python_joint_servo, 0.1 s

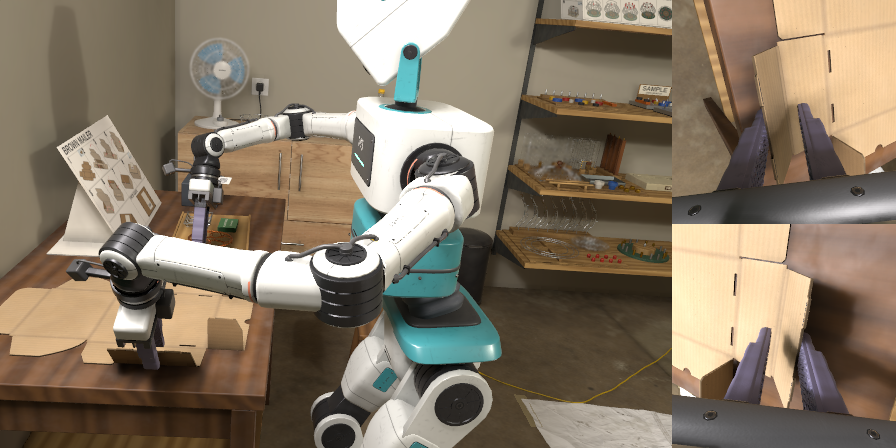R joints 76 58 -86 102 101 -64 44, 467 -179 51, 5 46 -89, -8 -88 -46, 28. L joints 72 53 -77 82 -74 77 -160, 506 233 52, -4 -46 -89, -8 -88 46, 30. Torso joints 331. Base. Camera 371 1118 604, -16 -93 -33, -99 14 9
right.servo_j([1.330, 1.007, -1.497, 1.777, 1.757, -1.111, 0.772])
right.gripper.move(0.028)
left.servo_j([1.264, 0.926, -1.347, 1.439, -1.297, 1.343, -2.800])
left.gripper.move(0.030)
torso.move(0.331)
base.move(0.000, 0.000, 0.000)

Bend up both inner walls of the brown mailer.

right.servo_j([1.368, 0.962, -1.485, 1.785, 1.750, -1.150, 0.844])
left.servo_j([1.303, 0.905, -1.345, 1.482, -1.313, 1.369, -2.717])
left.gripper.move(0.027)
